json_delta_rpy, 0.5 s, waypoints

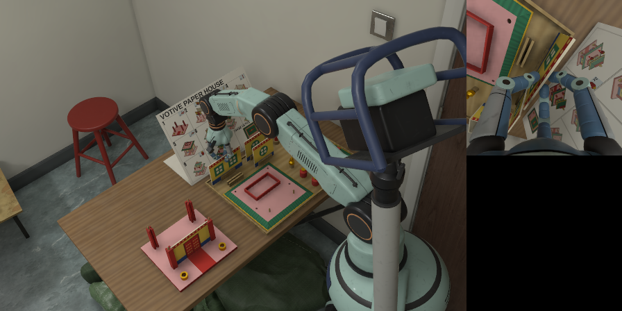R 548 -356 100, -3 1 -100, 86 -50 -3, 16, tips 0 -17 147, 13 8 147, -13 7 147. Base. Camera -25 841 1376, 29 -66 -69, -94 -32 -10

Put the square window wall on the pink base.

{"arm": {"position": {"x": -0.2, "y": 0.0, "z": 0.4}, "grip": 0.01, "thumb": {"thumb_x": 0.0, "thumb_y": 5.1, "thumb_z": -0.3}, "index": {"index_x": -9.1, "index_y": -5.3, "index_z": -0.1}, "middle": {"middle_x": 4.3, "middle_y": -2.6, "middle_z": 0.3}}}
